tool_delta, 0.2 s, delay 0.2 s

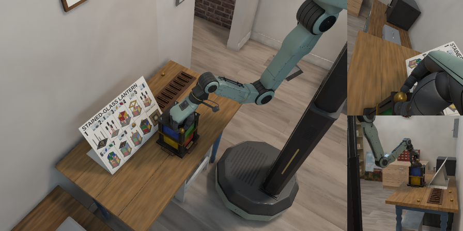R 42 1065 749, 0 100 0, -91 0 -41, 9, tips 19 36 149, 22 75 150, 8 54 84, -13 50 75. Base. Camera 1285, 0 79 61, 100 -1 0

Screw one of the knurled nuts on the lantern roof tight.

R501500499500500500506t497496500i503504500m500500499r500500500
